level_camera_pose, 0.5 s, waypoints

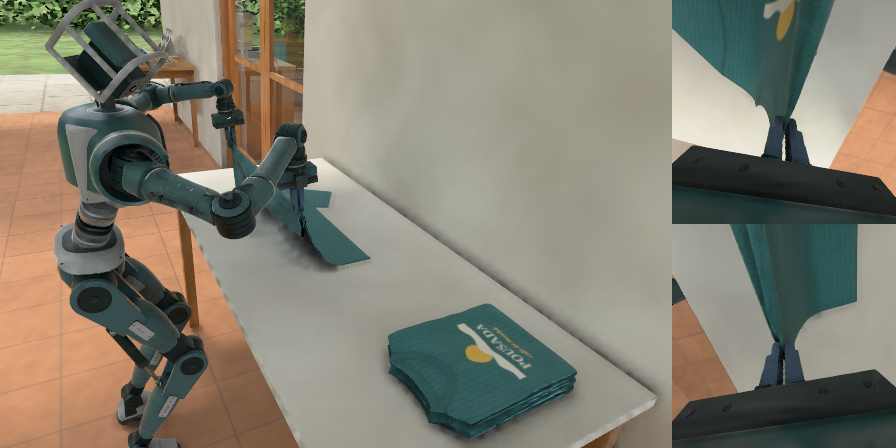R -74 543 1173, 9 99 5, 88 -10 46, 5. L -368 544 1722, 10 99 5, -88 11 -46, 6. Base. Camera 757, 3 45 89, 100 -6 0
R481636543509599505588490546005 L408636680510599505412511454006 B500500500

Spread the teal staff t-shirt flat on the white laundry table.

R479621542514599507588484545007 L405622679514599507413516454007
